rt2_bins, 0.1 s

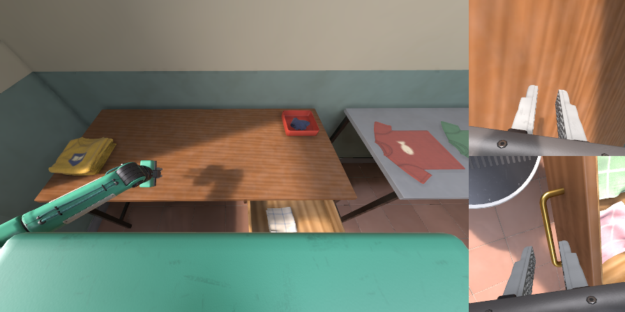R 23 -290 761, 41 0 -91, 91 0 41, 28. L 506 366 865, 53 0 -85, 85 0 53, 22. Base. Head 0 54. Camera 124 0 1539, 58 0 -81, 0 -100 0

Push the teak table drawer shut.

0 131 128 122 128 128 128 189 128 128 128 128 128 128 204 128 128 128 128 128
